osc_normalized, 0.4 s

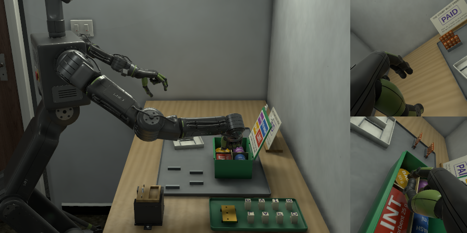R 563 -353 55, 6 12 -99, 48 87 13, 0, tips 33 78 94, 29 110 121, 5 40 64, -10 37 59, -22 38 54. L 480 176 176, 39 -14 -91, -86 30 -42, 58, tips 15 -10 124, 24 -83 125, 6 -83 125, -10 -40 66, -21 -39 60. Base. Camera -183 -1641 778, 36 86 -35, 92 -39 -2

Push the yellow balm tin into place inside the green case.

[0.003, 0.000, -0.020, 0.000, 0.000, 0.000, 1.00, 0.000, 0.000, 0.000, 0.000, 0.000, 0.000, 0.000, 0.000, 0.000, 0.000, 0.000, 0.000, 0.000, 0.000, 0.000, 0.000, 0.000, 0.000, 0.000, 0.000, 0.000, -0.21, 0.000, 0.000, 0.000, 0.000, 0.000, 0.000, 0.000, 0.000, 0.000, 0.000, 0.000, 0.000, 0.000, 0.000, 0.000, 0.000, 0.000, 0.000]
